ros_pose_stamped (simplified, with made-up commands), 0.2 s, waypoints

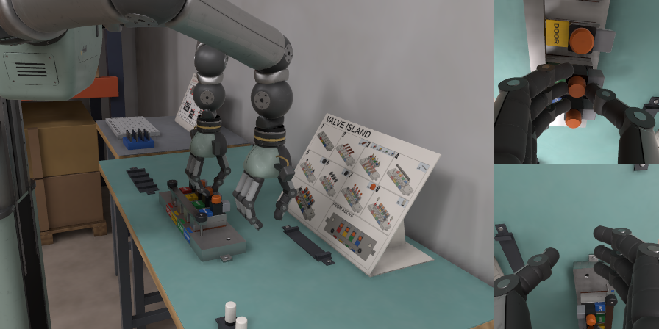R 523 -294 156, 0 0 -100, -94 -34 0, 39, tips 0 -29 145, 23 27 147, 0 27 147, -23 27 147. L 412 -42 114, 0 0 -100, 93 36 0, 17, tips 0 18 145, 23 -13 146, 0 -17 147, -23 -12 146. Base. Camera 399 -1098 534, 10 94 -32, 100 -9 4
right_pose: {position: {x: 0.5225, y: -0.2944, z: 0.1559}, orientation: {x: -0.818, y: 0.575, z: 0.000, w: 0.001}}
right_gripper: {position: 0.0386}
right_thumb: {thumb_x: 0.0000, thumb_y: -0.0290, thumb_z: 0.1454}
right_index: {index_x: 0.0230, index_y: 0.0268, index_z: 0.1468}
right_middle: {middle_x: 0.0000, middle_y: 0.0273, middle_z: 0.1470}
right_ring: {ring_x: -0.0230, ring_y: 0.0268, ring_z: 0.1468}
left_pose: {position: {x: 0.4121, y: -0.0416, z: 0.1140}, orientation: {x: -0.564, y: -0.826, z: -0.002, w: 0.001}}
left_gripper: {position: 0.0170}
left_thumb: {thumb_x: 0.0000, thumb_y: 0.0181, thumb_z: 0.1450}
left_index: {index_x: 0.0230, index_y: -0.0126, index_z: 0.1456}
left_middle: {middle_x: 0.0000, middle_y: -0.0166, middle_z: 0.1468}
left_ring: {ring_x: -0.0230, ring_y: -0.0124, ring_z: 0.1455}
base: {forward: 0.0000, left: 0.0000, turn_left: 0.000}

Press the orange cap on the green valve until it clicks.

right_pose: {position: {x: 0.5221, y: -0.2946, z: 0.1560}, orientation: {x: -0.818, y: 0.575, z: -0.001, w: 0.002}}
right_thumb: {thumb_x: 0.0000, thumb_y: -0.0289, thumb_z: 0.1455}
right_index: {index_x: 0.0230, index_y: 0.0267, index_z: 0.1469}
right_middle: {middle_x: 0.0000, middle_y: 0.0272, middle_z: 0.1469}
right_ring: {ring_x: -0.0230, ring_y: 0.0266, ring_z: 0.1469}
left_pose: {position: {x: 0.4102, y: -0.0422, z: 0.1181}, orientation: {x: -0.564, y: -0.826, z: -0.001, w: 0.001}}
left_gripper: {position: 0.0017}
left_thumb: {thumb_x: 0.0000, thumb_y: 0.0084, thumb_z: 0.1415}
left_index: {index_x: 0.0230, index_y: -0.0119, index_z: 0.1454}
left_middle: {middle_x: 0.0000, middle_y: -0.0106, middle_z: 0.1448}
left_ring: {ring_x: -0.0230, ring_y: -0.0116, ring_z: 0.1454}
base: {forward: 0.0001, left: 0.0000, turn_left: 0.000}
